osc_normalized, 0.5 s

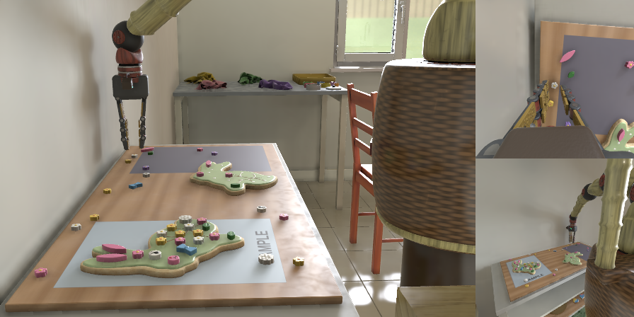R 842 -52 59, 1 0 -100, -88 -48 -1, 27. Base. Camera 118 1092 353, 33 -91 -25, -94 -34 -1

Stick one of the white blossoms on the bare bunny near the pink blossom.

[0.007, 0.000, -0.076, 0.000, 0.000, 0.000, 0.60, 0.000, 0.000, 0.000]
